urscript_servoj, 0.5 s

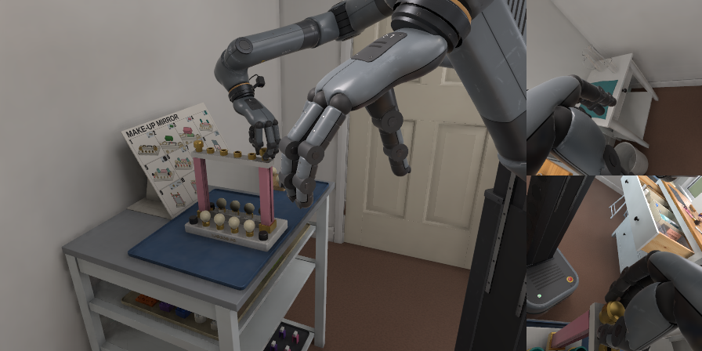R joints 0 74 -14 108 107 -83 -95, 383 -358 1032, 1 1 -100, -36 93 0, 25, tips 17 27 124, 26 69 125, 6 67 125, -13 40 67. L joints 5 1 -12 140 -7 -108 10, 453 203 1198, 0 0 -100, -100 0 0, 96, tips 17 13 122, 29 -106 123, 6 -107 125, -18 -107 121. Torso joints 868. Camera 627 522 1346, -24 -89 -38, -96 28 -4
servoj([-0.0050, 1.2873, -0.2489, 1.8839, 1.8720, -1.4439, -1.6607]) # right
rq_move(188) # right
set_thumb([0.017, 0.027, 0.124]) # right
set_index([0.026, 0.069, 0.125]) # right
set_middle([0.006, 0.067, 0.125]) # right
set_ring([-0.013, 0.040, 0.067]) # right
servoj([0.0939, 0.0095, -0.2105, 2.4409, -0.1257, -1.8933, 0.1670]) # left
rq_move(0) # left
set_thumb([0.017, 0.013, 0.122]) # left
set_index([0.029, -0.106, 0.123]) # left
set_middle([0.006, -0.107, 0.125]) # left
set_ring([-0.018, -0.107, 0.121]) # left
set_torso([0.868])

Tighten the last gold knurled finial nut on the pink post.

servoj([0.0652, 1.2608, -0.3016, 1.8587, 1.8480, -1.5338, -1.7405]) # right
rq_move(250) # right
set_thumb([0.019, 0.049, 0.116]) # right
set_index([0.024, 0.056, 0.122]) # right
set_middle([0.006, 0.056, 0.121]) # right
set_ring([-0.013, 0.040, 0.064]) # right
servoj([0.0936, 0.0092, -0.2074, 2.4404, -0.1230, -1.8932, 0.1658]) # left
